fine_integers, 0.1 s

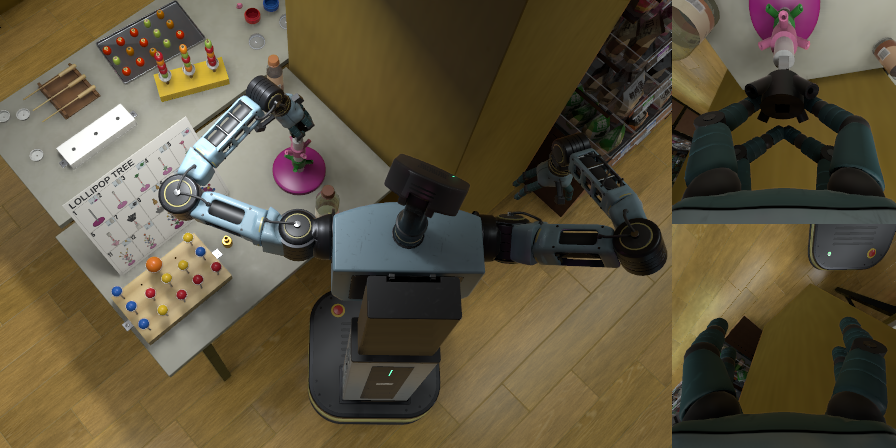R 276 -385 243, 0 0 -100, 0 100 0, 112, tips 19 -66 131, 19 66 131, -19 66 131, -19 -66 131. L 444 238 278, 21 -37 -91, 87 50 0, 34, tips 19 24 130, 19 -27 131, -19 -5 124, -19 5 125. Base. Camera -493 187 1897, 37 -2 -93, 1 -100 3
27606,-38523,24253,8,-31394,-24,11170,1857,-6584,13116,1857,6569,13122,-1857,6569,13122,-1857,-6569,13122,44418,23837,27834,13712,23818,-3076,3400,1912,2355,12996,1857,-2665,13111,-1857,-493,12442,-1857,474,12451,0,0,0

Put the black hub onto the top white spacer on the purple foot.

27608,-38520,24256,7,-31386,-27,11170,1857,-6583,13117,1857,6567,13123,-1857,6567,13123,-1857,-6567,13123,44519,23878,26221,13787,23688,-3493,1946,1851,-944,11445,2057,2335,10011,-1857,2006,10630,-1857,-2076,10526,-2,1,0
